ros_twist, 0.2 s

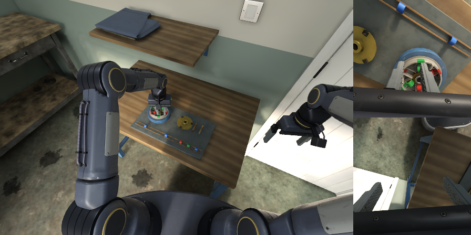R 367 -357 261, 0 0 -100, 0 100 0, 110. L 583 143 100, 0 0 -100, -6 100 0, 28. Base. Camera 47 7 785, 60 6 -80, 10 -100 0

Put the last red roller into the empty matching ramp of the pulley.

right_twist: {linear: {x: 0.000, y: 0.000, z: 0.000}, angular: {x: 0.00, y: 0.00, z: 0.00}}
right_gripper: {position: 0.110}
left_twist: {linear: {x: -0.158, y: -0.152, z: 0.001}, angular: {x: 0.00, y: 0.00, z: -0.48}}
left_gripper: {position: 0.028}
cmd_vel: {linear: {x: 0.000, y: 0.000}, angular: {z: 0.00}}
